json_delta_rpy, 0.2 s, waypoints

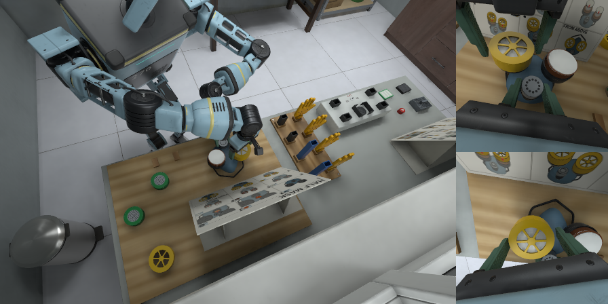R 606 28 100, 1 0 -100, -7 -100 0, 93. L 525 10 78, 69 -33 -65, -42 -91 1, 42. Base. Camera 780 -317 839, -24 36 -90, 72 69 8

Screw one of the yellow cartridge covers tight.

{"right": {"position": {"x": -0.1, "y": 0.5, "z": 0.2}, "rotation": {"roll": 0.1, "pitch": 0.1, "yaw": 27.3}}, "left": {"position": {"x": -0.1, "y": 0.1, "z": 0.0}, "rotation": {"roll": -0.1, "pitch": 0.1, "yaw": 0.1}, "grip": 0.29}, "base": {"forward": 0.1, "left": 0.0, "turn_left": 0.0}}
